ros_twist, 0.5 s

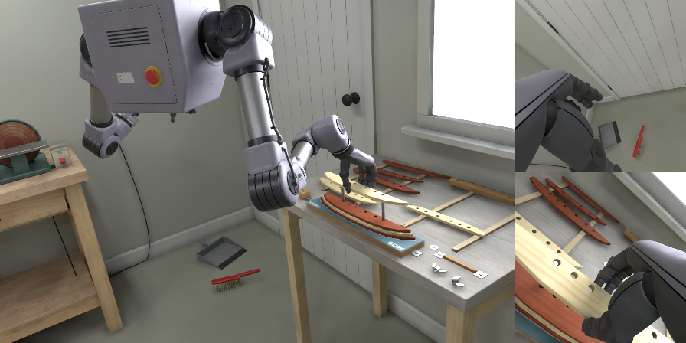R 317 -369 123, -3 1 -100, 88 -47 -3, 38, tips 15 20 124, 23 74 125, 5 73 125, -13 72 122, -32 68 110. L 459 354 294, 1 0 -100, -100 1 -1, 96, tips 15 12 123, 26 -105 124, 5 -106 125, -16 -106 122, -39 -100 104. Base. Camera -822 -740 661, 79 49 -36, 48 -87 -13

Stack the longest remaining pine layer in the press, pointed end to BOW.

right_twist: {linear: {x: 0.005, y: -0.003, z: -0.034}, angular: {x: 0.07, y: 0.10, z: -0.01}}
right_gripper: {position: 0.024}
right_thumb: {thumb_x: 0.000, thumb_y: 0.000, thumb_z: 0.000}
right_index: {index_x: 0.000, index_y: 0.000, index_z: 0.000}
right_middle: {middle_x: 0.000, middle_y: 0.000, middle_z: 0.000}
right_ring: {ring_x: 0.000, ring_y: 0.000, ring_z: 0.000}
right_little: {little_x: 0.000, little_y: 0.000, little_z: 0.000}
left_twist: {linear: {x: 0.000, y: 0.000, z: 0.000}, angular: {x: 0.00, y: 0.00, z: 0.00}}
left_gripper: {position: 0.096}
left_thumb: {thumb_x: 0.000, thumb_y: 0.000, thumb_z: 0.000}
left_index: {index_x: 0.000, index_y: 0.000, index_z: 0.000}
left_middle: {middle_x: 0.000, middle_y: 0.000, middle_z: 0.000}
left_ring: {ring_x: 0.000, ring_y: 0.000, ring_z: 0.000}
left_little: {little_x: 0.000, little_y: 0.000, little_z: 0.000}
cmd_vel: {linear: {x: 0.000, y: 0.000}, angular: {z: 0.000}}
